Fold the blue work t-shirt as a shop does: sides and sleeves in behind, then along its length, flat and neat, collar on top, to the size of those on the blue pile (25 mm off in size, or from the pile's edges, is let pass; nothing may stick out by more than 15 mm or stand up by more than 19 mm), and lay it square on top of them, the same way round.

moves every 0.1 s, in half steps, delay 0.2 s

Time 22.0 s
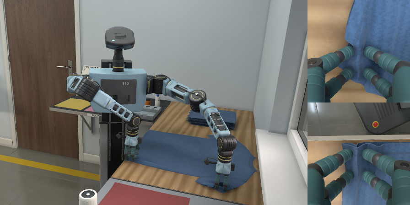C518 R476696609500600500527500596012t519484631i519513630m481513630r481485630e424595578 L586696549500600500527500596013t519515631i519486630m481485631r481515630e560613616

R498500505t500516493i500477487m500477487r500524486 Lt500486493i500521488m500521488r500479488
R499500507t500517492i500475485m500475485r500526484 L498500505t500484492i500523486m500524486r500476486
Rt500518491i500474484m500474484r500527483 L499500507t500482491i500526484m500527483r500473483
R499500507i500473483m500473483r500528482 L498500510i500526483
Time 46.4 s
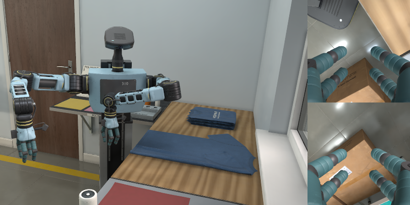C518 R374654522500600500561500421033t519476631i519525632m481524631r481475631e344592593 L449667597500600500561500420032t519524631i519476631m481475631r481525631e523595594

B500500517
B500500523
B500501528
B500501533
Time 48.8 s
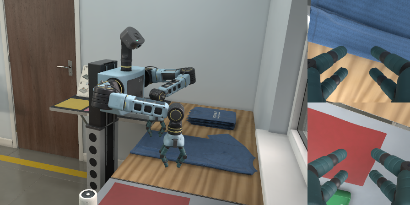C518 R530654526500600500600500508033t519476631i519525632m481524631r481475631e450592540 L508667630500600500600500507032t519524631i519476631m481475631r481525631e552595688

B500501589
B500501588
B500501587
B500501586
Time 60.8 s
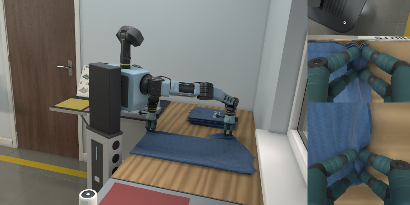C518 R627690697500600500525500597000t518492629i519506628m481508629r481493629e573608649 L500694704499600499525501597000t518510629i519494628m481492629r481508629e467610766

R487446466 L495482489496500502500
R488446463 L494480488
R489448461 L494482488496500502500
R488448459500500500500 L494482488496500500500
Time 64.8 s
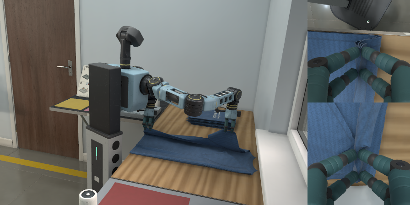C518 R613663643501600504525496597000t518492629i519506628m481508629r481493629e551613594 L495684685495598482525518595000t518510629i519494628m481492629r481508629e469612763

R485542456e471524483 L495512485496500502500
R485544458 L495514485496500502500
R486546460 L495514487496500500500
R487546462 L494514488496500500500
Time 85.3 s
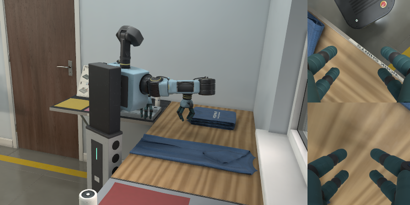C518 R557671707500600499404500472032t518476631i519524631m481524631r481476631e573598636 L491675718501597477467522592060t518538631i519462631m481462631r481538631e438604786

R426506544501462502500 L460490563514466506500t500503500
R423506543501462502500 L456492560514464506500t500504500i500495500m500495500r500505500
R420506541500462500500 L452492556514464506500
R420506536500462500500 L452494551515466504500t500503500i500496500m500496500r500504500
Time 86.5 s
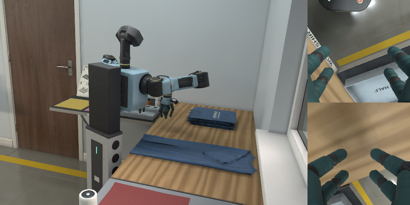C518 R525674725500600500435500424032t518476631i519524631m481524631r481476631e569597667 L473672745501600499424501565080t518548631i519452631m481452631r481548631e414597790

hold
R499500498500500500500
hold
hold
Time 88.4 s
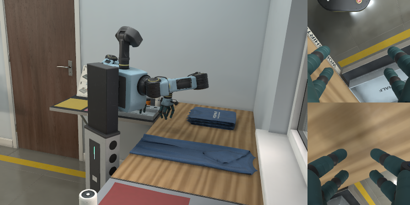C518 R526674720500600500431500427032t518476631i519524631m481524631r481476631e567597661 L475672742500600500428500569080t518548631i519452631m481452631r481548631e418597790

B482511443
B480513436
B478514430
B477515426
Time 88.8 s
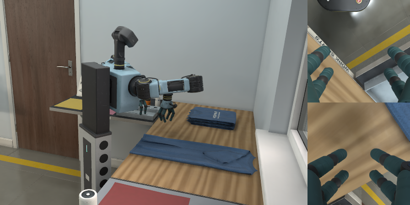C518 R524674705500600500421500439032t518476631i519524631m481524631r481476631e557597642 L478672735500600500439500580080t518548631i519452631m481452631r481548631e428597791

B476516422
B476517419
B475517417
B475517417
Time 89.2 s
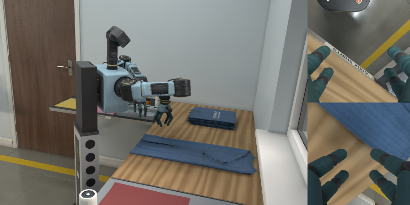C518 R519674684500600500409500458032t518476631i519524631m481524631r481476631e537597616 L480672724500600500459500591080t518548631i519452631m481452631r481548631e444597790

B474517417
B475517418
B475516420
B477516423
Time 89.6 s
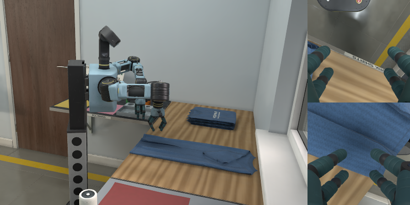C518 R508674664500600500402500482032t518476631i519524631m481524631r481476631e509597593 L480672712500600500482500598080t518548631i519452631m481452631r481548631e461597785

B478515427
B479514432
B481512438
B483511444
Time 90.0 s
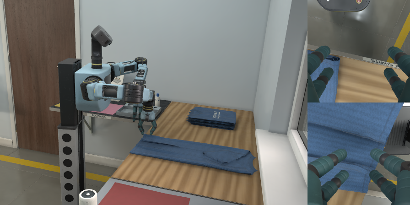C518 R493674648500600500400500504032t518476631i519524631m481524631r481476631e478597579 L477672701500600500505500600080t518548631i519452631m481452631r481548631e475597776

B485509452
B487508460
B490506468
B493504477
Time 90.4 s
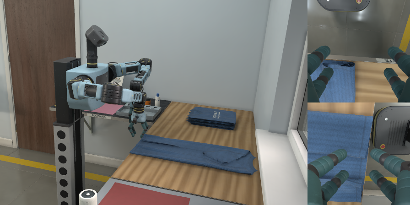C518 R481674639500600500402500520032t518476631i519524631m481524631r481476631e454597573 L473672694500600500520500598080t518548631i519452631m481452631r481548631e484597768

B496502486
hold
hold
hold
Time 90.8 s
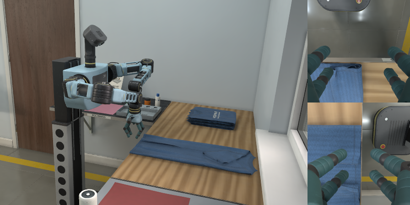C518 R476674636500600500403500526032t518476631i519524631m481524631r481476631e443597571 L472672692500600500526500597080t518548631i519452631m481452631r481548631e487597764

hold
R498498501
R503500505
R513502512
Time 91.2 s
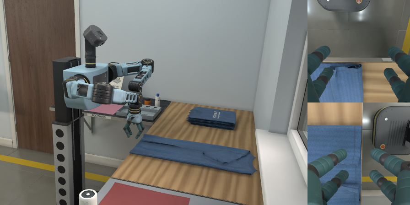C518 R477674636500600500403500526032t518476631i519524631m481524631r481476631e443597571 L472672692500600500526500596080t518548631i519452631m481452631r481548631e488597764

R528506524
R541508533
R550514542
R555520546
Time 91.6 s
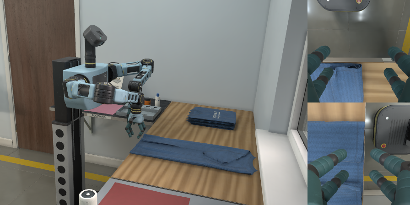C518 R480675639500600500403500526032t518476631i519524631m481524631r481476631e445597573 L472672692500600500526500596080t518548631i519452631m481452631r481548631e488597764

R554526544
R552530541
R545536536
R539542532
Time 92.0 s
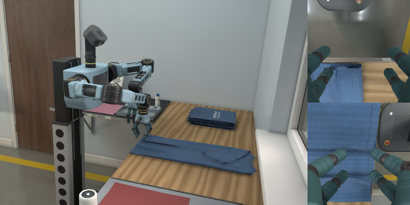C518 R489678646499600500403499526032t518476631i519524631m481524631r481476631e452600582 L472672692500600500526500596080t518548631i519452631m481452631r481548631e488597764

R533546526
R526550520
R519550515
R512548510
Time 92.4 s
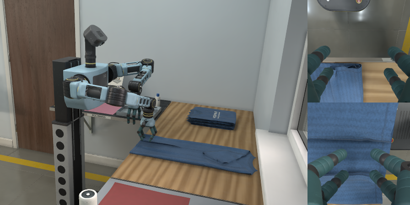C518 R495684651499600500403499526032t518476631i519524631m481524631r481476631e457605590 L472672692500600500526500596080t518548631i519452631m481452631r481548631e488597764

R507538505
R503526501
R500516500
R498508501
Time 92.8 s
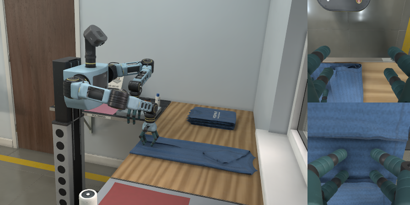C518 R498693653500600500403500526032t518476631i519524631m481524631r481476631e458610594 L472672692500600500526500596080t518548631i519452631m481452631r481548631e488597764

R498506501
R497504499
R497504499
R497504499
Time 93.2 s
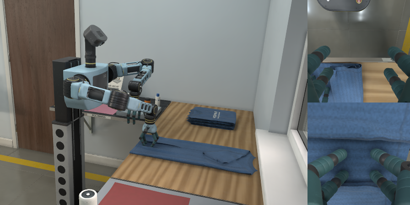C518 R499695653500600500403500526032t518476631i519524631m481524631r481476631e458611594 L472672692500600500526500596080t518548631i519452631m481452631r481548631e488597764

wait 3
Rr500499500
Rt500499499
R496502500
R494500501
R489500501i500501500
R487500502
R486500503
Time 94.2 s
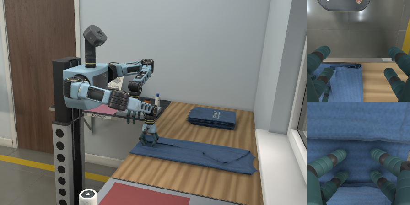C518 R498695653500600500403500526032t518475630i519524631m481524631r481475631e458611594 L472672692500600500526500596080t518548631i519452631m481452631r481548631e488597764

R486500503t500501500i500498499m500497499r500504499
R486500503t500504499i500492498m500492498r500509497
R487500502t500506499i500490498m500490498r500512497
R487500502m500493498r500509498
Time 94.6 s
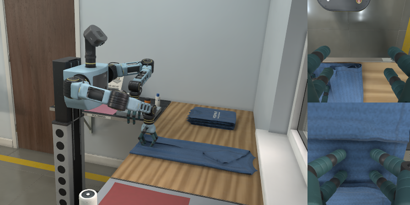C518 R497695653500600500403500526032t518475630i519523631m481523631r481474631e458611594 L472672692500600500526500596080t518548631i519452631m481452631r481548631e488597764

R489500501i500497500m500497500r500504500
R491500500t500501501r500500501
Ri500501501m500501501
Rt500500501i500502501m500502501r500498501
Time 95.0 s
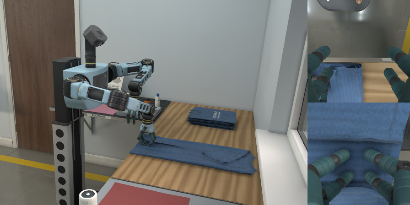C518 R495695654500600500403500526018t518480630i519515629m481515629r481484629e458611594 L472672692500600500526500596080t518548631i519452631m481452631r481548631e488597764

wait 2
R500494500i500501501m500501501
R504488498t500502500i500498500m500498500r500502500
Rt500510497i500487496m500487496r500513496
R501492497t500518493i500475488m500475488r500525489
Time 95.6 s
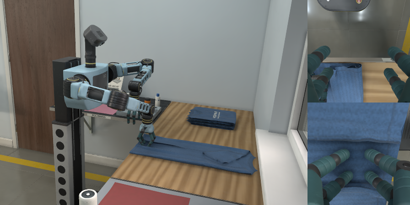C518 R494695654500600500403500526020t518480631i519516630m481516630r481483630e458611593 L472672692500600500526500596080t518548631i519452631m481452631r481548631e488597764

Rt500522489i500469481m500469481r500531481
Rt500498503i500504504m500504504r500496504
Rt500496504i500507506m500504505r500496505
Rt500497503i500506505
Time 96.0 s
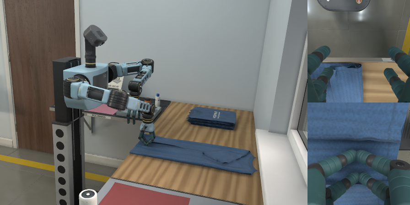C518 R495694654500600500403500526000t518491627i519503626m481505626r481494627e458610593 L472672692500600500526500596080t518548631i519452631m481452631r481548631e488597764

Rt500502501i500501503m500499502r500501502
Ri500497501m500496500r500504500
Rt500504501r500505500
Rt500504500i500497500m500497500
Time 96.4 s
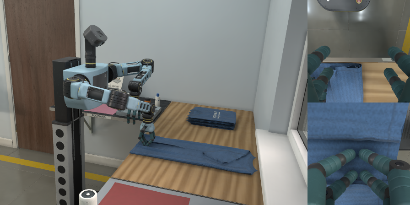C518 R495694654500600500403500526003t518488631i519508631m481509631r481491631e458610593 L472672692500600500526500596080t518548631i519452631m481452631r481548631e488597764

Rt500505500
Rt500506497i500491496m500491496r500510495
R497502499t500510495i500483492m500483492r500517491
R497504499t500503498i500493497m500493497r500507497
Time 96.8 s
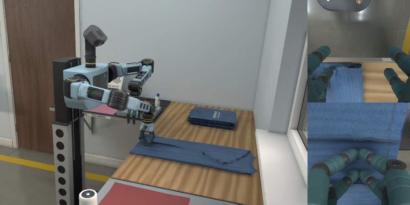C518 R495694654500600500403500526000t518493631i519506632m481507632r481493632e458610593 L472672692500600500526500596080t518548631i519452631m481452631r481548631e488597764

R499506498t500503499
R499506498t500502499i500495498m500495498
R499508498
R496506500t500510495i500484491m500484491r500517491
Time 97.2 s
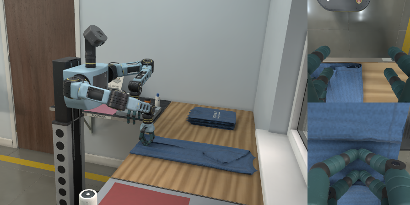C518 R495695654500600500403500526000t518493631i519505631m481506631r481494632e458610593 L472672692500600500526500596080t518548631i519452631m481452631r481548631e488597764

R494504501t500518489i500472481m500472481r500529481
R489504501t500523486i500466474m500466474r500534474
R487502502i500466475m500466475r500534475
R486502503m500467476
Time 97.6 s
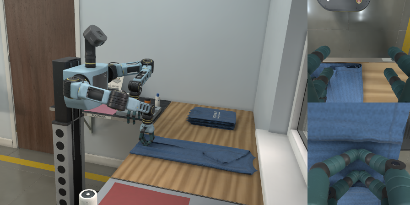C518 R495695654500600500403500526000t518494630i519504631m481505631r481495631e458611593 L472672692500600500526500596080t518548631i519452631m481452631r481548631e488597764

R484502504
R484502504
R484502504
R486502503
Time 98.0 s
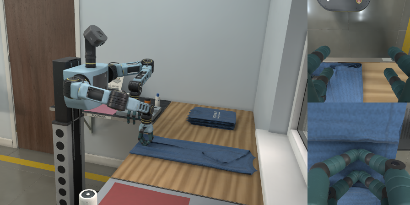C518 R493695654500600500403500526000t518494630i519504631m481504630r481495631e458611593 L472672692500600500526500596080t518548631i519452631m481452631r481548631e488597764

R489502501
hold
hold
hold
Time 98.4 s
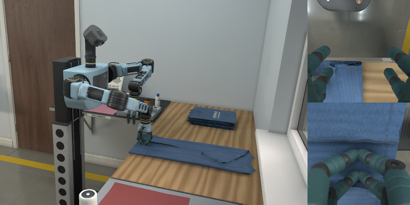C518 R492695655501600500403501526000t518494630i519503631m481504630r481495631e458611593 L472672692500600500526500596080t518548631i519452631m481452631r481548631e488597764

R491502500
R487502502
R483502502
R481502503
R482502505
R482502505
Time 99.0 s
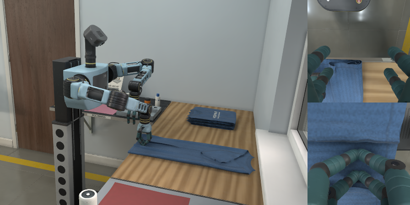C518 R491695655500600500403500526000t518494630i519504631m481504630r481495631e458611592 L472672692500600500526500596080t518548631i519452631m481452631r481548631e488597764

R482502505
R482502505
R484502504
R481502503
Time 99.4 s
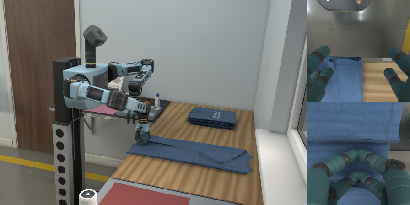C518 R488695655500600500403500526000t518494630i519503631m481504630r481495631e457610592 L472672692500600500526500596080t518548631i519452631m481452631r481548631e488597764

R481502503
R481502503
R482502505
R484502504
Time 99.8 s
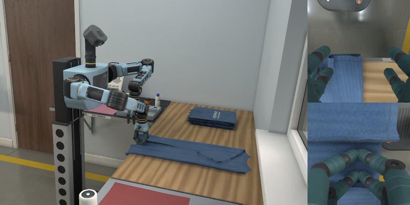C518 R486695656501600500403501526000t518494630i519504631m481504630r481495631e457610592 L472672692500600500526500596080t518548631i519452631m481452631r481548631e488597764

R484502504
R484502504
R486502503
hold
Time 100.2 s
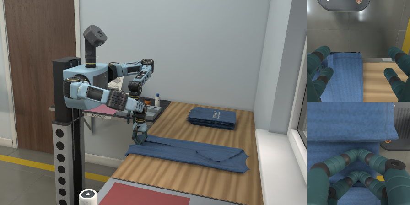C518 R484695657500600500403501526000t518494630i519504631m481504630r481495631e457610592 L472672692500600500526500596080t518548631i519452631m481452631r481548631e488597764

hold
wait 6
R496492500 L502500499500504500500
R496482500 L504500500500508500500t500499500r500499500
R497472499 L514500502500514500500t500496500i500506500m500506500r500493500
